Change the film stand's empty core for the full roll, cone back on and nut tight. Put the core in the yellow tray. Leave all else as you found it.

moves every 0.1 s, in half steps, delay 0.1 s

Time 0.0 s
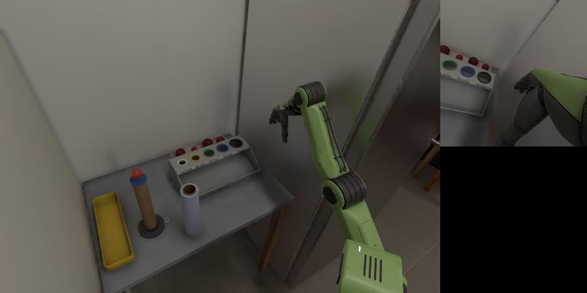C540 R555628431500600500478500598096t515488623i521606624m504606625r487607622e589630362

hold
Rm500498500
Ri498500500m500481499r500489501
Ri496500500m500456485r500458494
Ri495500500m502445462r502437467
Rm502458456r503449447
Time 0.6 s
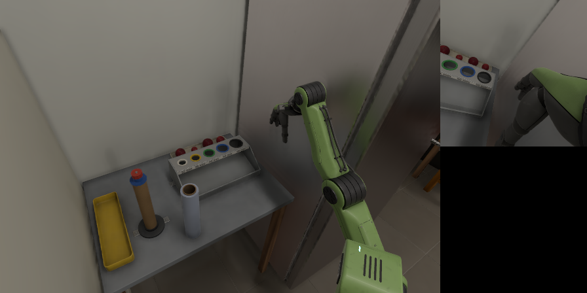C540 R555628431500600500478500598081t515488623i517606624m504562610r488563614e589630362

Ri498500500m502482468r502477457
Rr501496479
Rm500499494r500499493
Rm500500496r500500495
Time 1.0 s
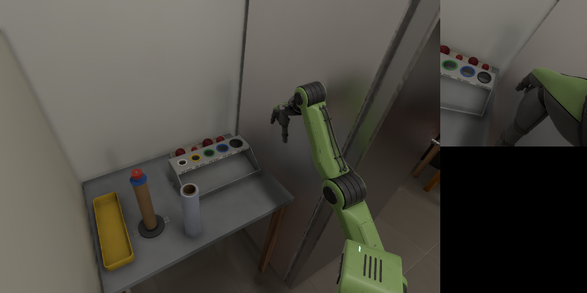C540 R555628431500600500478500598072t515488623i516605624m506544578r490540570e589630362

R500498500
R500492500e500494500
R500486500r500500499e499486502
R500480500e500478500
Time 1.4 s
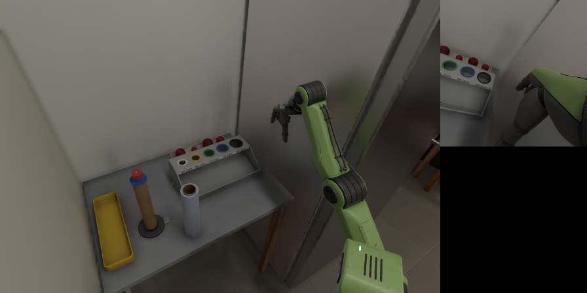C540 R555627431500600500478500598072t515488623i516605624m506544575r490540566e589628362

R500472500e500472500
R500464500e500464500
R500460500e501458498
R499454502e501454494
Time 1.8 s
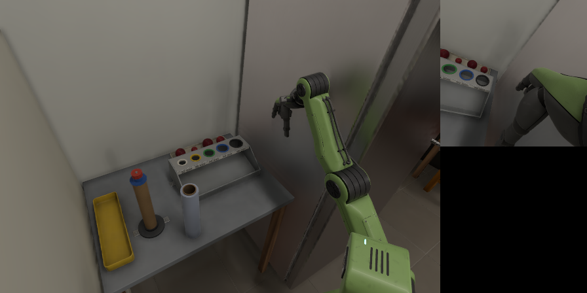C540 R555619431500600500478500598072t515488623i516605624m506544575r490540566e589621362

R499448502e502450492
R498444499e502448492
R498448499e500452496
R499452502e501456498
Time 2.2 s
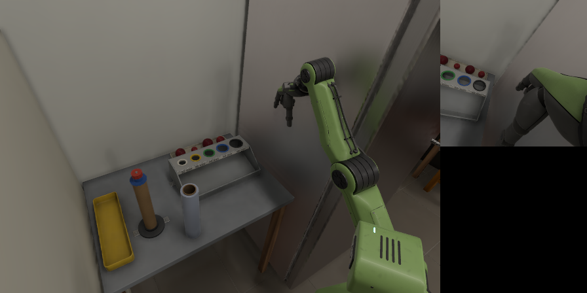C540 R555608430500600501478499598072t515488623i516605624m506544575r490540566e589610361

R498456504e500458500
R498454504e500456500
R499454502e501456498
R499454502e500456500
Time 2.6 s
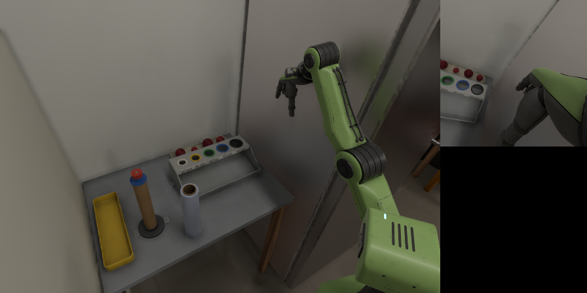C540 R555598431500600501478499598072t515488623i516605624m506544575r490540566e589600361

R499454502e500456500
R499452502e501456498
R499452502e501454498
R499452502e501454498
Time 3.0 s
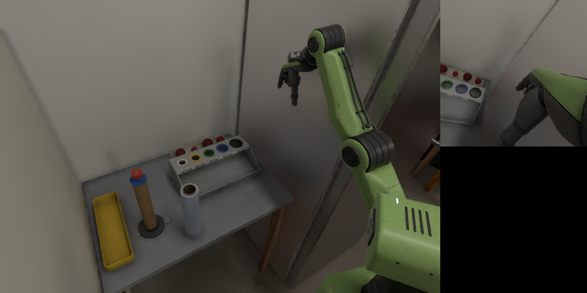C540 R555588431500600501478499598072t515488623i516605624m506544575r490540566e589590361

R499452502e501456498
R499454502e500456500
R499454502e500456500
R499454502e500456500
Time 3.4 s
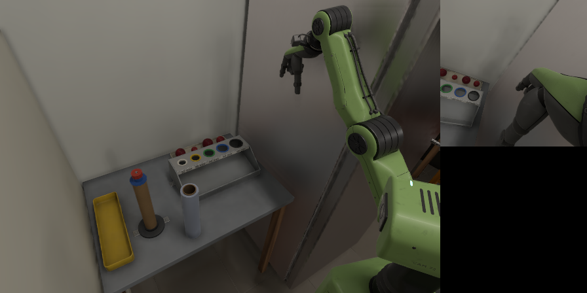C540 R555578431500600501478499598072t515488623i516605624m506544575r490540566e589580361

R497452501e501456498
R497452501e501454498
R499452502e501454498
R499454502e500456500
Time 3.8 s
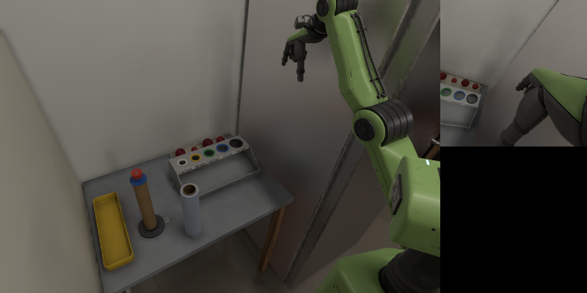C540 R555568431500600501478499598072t515488623i516605624m506544575r490540566e589570361

R499454502e500456500
R499452502e501456498
R499454502e500456500
R499454502e500456500
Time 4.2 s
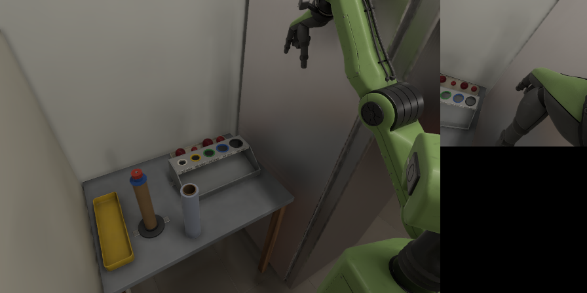C540 R555558431500600501478499598072t515488623i516605624m506544575r490540566e589560361

R499454502e500456500
R499452502e501454498
R499452502e501454498
R497452501e501456498
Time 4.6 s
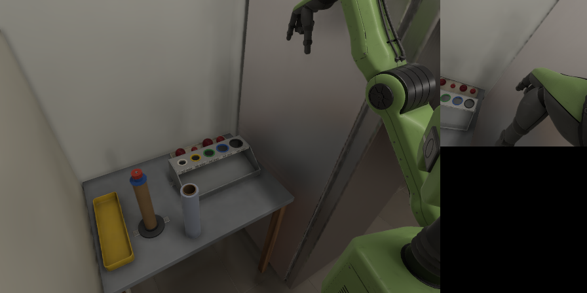C540 R555548431500600501478499598072t515488623i516605624m506544575r490540566e589550361

R499452502e501454498
R499454502e500456500
R499458502e498460504
R499466502e497468510
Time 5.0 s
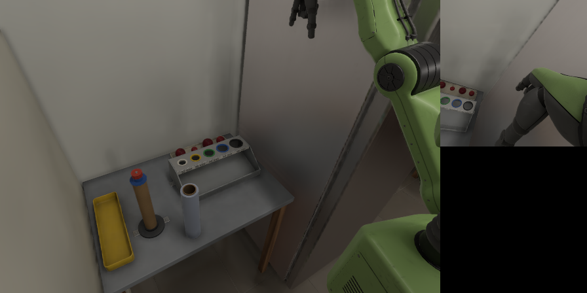C540 R555539431500600500478500598072t515488623i516605624m506544575r490540566e589540362

R499474502e499476506
R500482500e499484502
R499490497e500490500
hold
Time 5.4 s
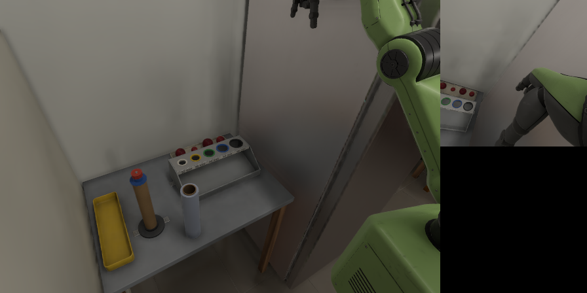C540 R555535431500600500478500598072t515488623i516605624m506544575r490540566e589537363

hold
hold
B495500500
B482500500
B466500501
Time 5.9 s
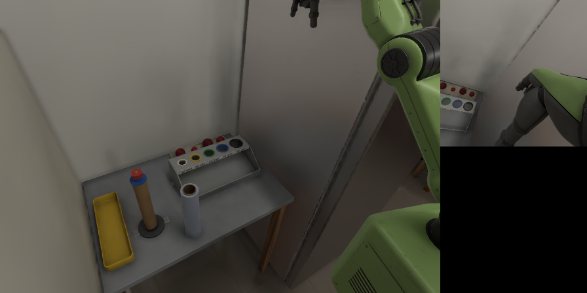C540 R555535430500600499478501598072t515488623i516605624m506544575r490540566e589536359

B454500501
B449500501
B451500501
B460500501
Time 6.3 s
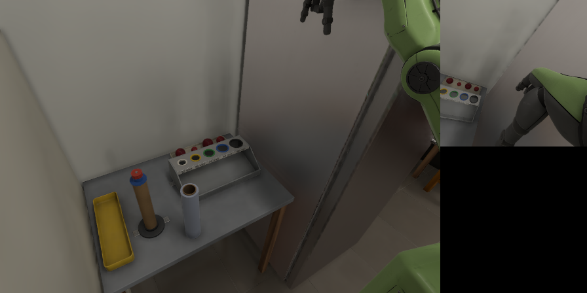C540 R559534409500600500478500597072t515488623i516605624m506544575r490540566e594536339

B473500500
B489500501
B499500506
B502500515
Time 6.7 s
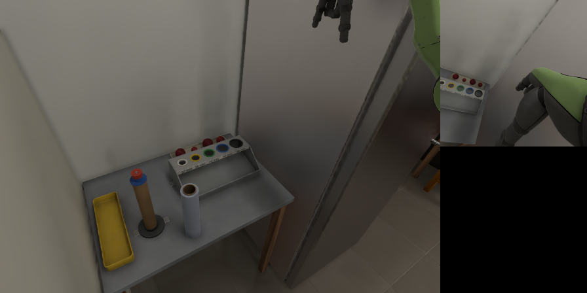C540 R561534399500600500477500597072t515488623i516605624m506544575r490540566e595536332

B501500525
B500500535
B500500544
R496500498 B500500552
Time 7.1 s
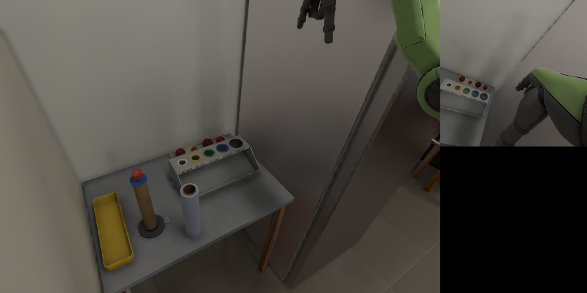C540 R548534397500600500469500595072t515488623i516605624m506544575r490540566e586536333

B500500560
B500500566
B500500571
R500498496 B500500575
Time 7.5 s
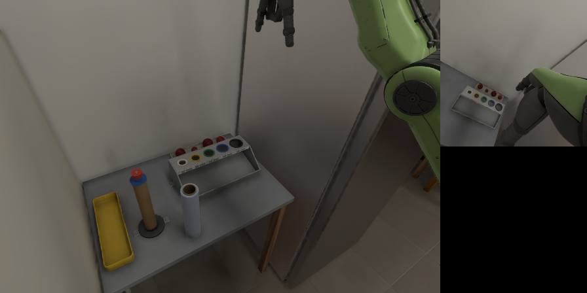C540 R521535388500600500452500588072t515488623i516605624m506544575r490540566e570536331

R499498497 B500500579
B500500579
B500500580
B500500579
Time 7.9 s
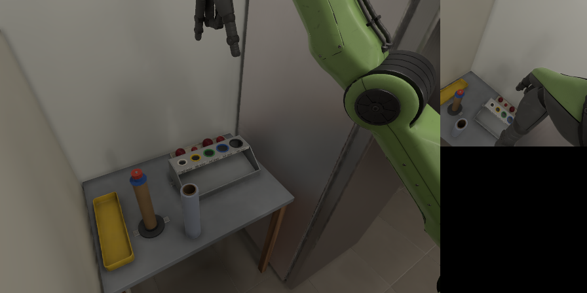C540 R490535367500600500433500574072t515488623i516605624m506544575r490540566e551536323

B500500577
B500500573
B500500568
B500500563
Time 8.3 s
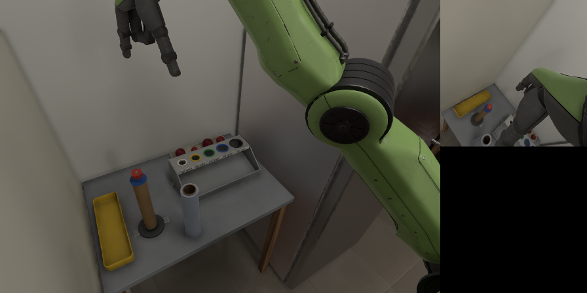C540 R465535341500600500417500556072t515488623i516605624m506544575r490540566e536536313

B500500556
R502500501 B500500548
B500500539
R501500503 B500500530
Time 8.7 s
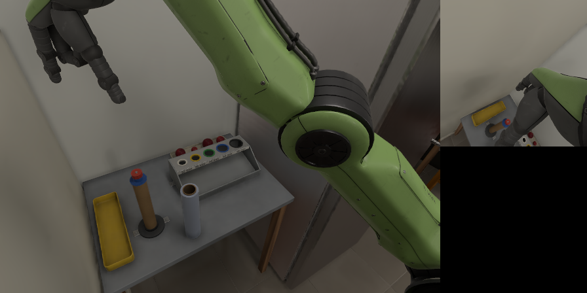C540 R452535320500600500409500542072t515488623i516605624m506544575r490540566e526536304

B500500520
R503498504 B500500510
hold
hold
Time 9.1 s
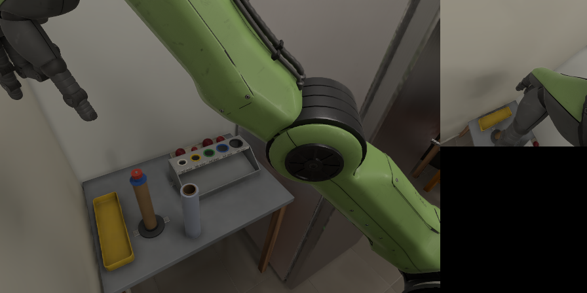C540 R449534313500600500407500537072t515488623i516605624m506544575r490540566e524536302

hold
hold
R499502502t500501500i500499500
R495510509495502502500t500509501i500491501
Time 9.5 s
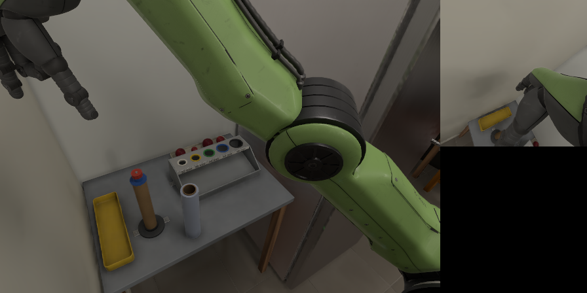C540 R449535313500600500407500538071t515488623i516605624m506544575r490540566e524536302

R492524521491504504500t500512501i500488501
R484546537487508504500t500515501i500484501
R480564548484514505500t500513500i500486500
R477574555483518507500t500513500i500487500
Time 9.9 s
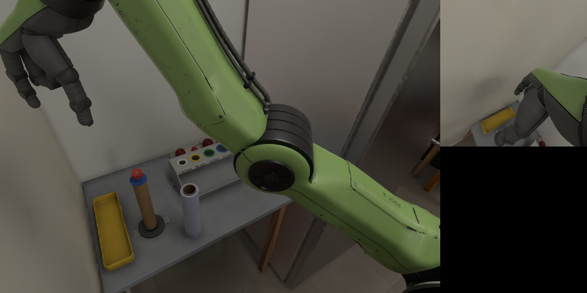C540 R446543320496599491410500543047t515504624i516587625m506544575r490540566e514553310

R474580561485520508500t500503500i500498500
R473580563487520509500t500516499i500486499m500500498r500500499
R475582563487522509500t500503500i500496500m500499500r501500500
R477582563487522507500t500503500r500500501
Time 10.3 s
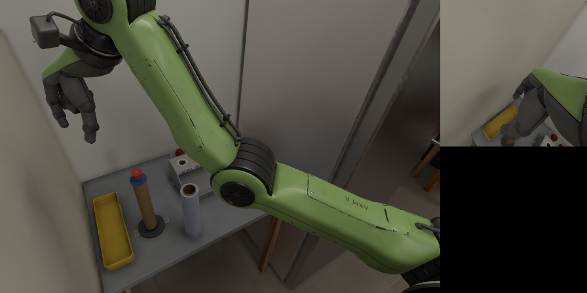C540 R440561333487597481418500557027t515517624i516575625m506544574r490540566e509573319

R481584564487522507500t500498500m500500501r500500501
R489584566490524506500
R496584565490524506500
R504582567492524507500
